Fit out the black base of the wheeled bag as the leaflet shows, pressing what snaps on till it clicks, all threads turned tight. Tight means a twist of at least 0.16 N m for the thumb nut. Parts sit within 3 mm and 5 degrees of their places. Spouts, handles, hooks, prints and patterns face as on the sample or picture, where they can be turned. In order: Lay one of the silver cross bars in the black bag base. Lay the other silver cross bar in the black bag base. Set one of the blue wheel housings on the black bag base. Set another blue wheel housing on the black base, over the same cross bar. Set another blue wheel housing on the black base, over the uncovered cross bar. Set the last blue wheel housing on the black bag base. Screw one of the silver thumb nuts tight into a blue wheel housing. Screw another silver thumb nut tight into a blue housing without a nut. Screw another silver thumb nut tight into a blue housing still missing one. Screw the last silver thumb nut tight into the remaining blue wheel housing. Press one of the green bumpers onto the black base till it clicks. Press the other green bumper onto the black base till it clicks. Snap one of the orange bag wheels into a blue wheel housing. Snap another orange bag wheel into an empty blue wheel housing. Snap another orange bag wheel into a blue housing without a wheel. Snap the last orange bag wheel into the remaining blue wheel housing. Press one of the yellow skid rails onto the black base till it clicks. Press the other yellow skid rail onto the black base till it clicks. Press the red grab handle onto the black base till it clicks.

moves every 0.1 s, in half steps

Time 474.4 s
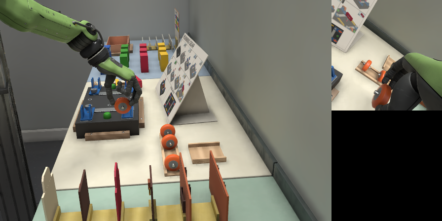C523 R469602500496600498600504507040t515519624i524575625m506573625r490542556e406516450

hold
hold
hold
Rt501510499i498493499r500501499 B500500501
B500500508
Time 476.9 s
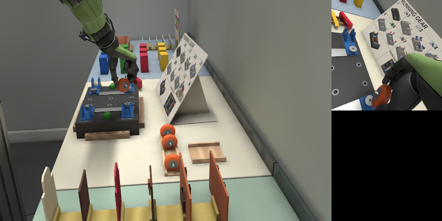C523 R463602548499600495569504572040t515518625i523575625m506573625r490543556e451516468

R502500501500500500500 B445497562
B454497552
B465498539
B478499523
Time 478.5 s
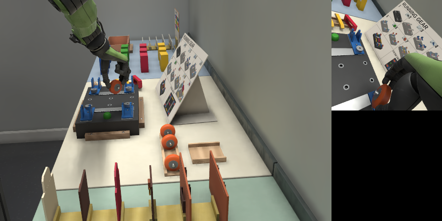C523 R460603546499600500575501567040t515518625i523575625m506573625r490543555e449519463

R566504533514562500500
R564506534516564501500
R560504535518564504500
R555502536520566505500
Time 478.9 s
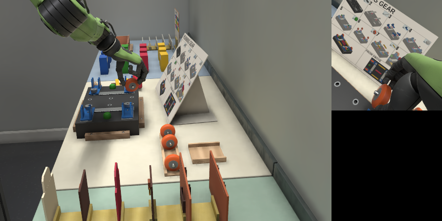C523 R473604553500599513597497525040t515518625i523575625m506573625r490543555e443533469

R546502536519564507500
R538502539519564510500
R529502542520564511500
R521502545521564512500
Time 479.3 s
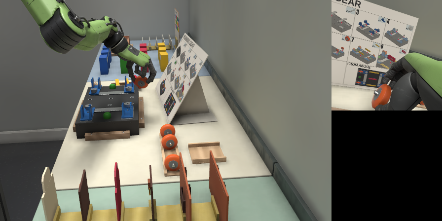C523 R480605563502596527597504477040t515518625i523575625m506573625r490543555e438546482

R511502549520562514500
R503502555519562515500
R493498565517562519500
R483496573516562521500
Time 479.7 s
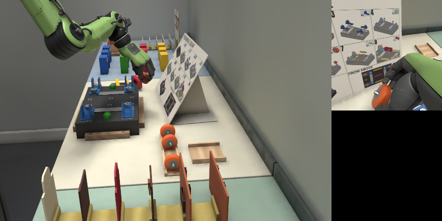C523 R480606576505592538575522438040t515518625i523575625m506573625r490543555e433555501

R473490580515560522500
R465486586512558522500
R457482589508556524500
R451480592503552525500
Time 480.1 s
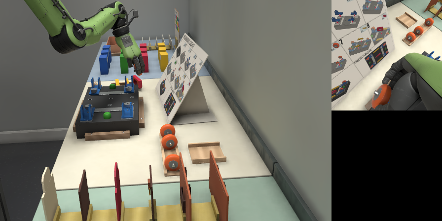C523 R472603594507590543537537415040t515518625i523575625m506573625r490543555e429558526

R447480590496546527500t500510498i499494499m501497499
R449488582489538526500
R467516552482526524500
R485540522478514520500
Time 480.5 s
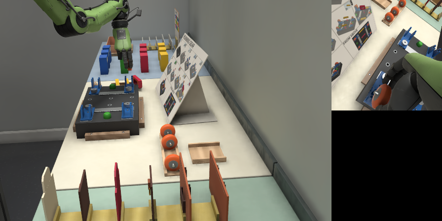C523 R463604608500595532508532406041t515518624i523575625m507573625r490543555e426551551

R496540502483506514500
R496526496489502509500
hold
R497502500499500501500
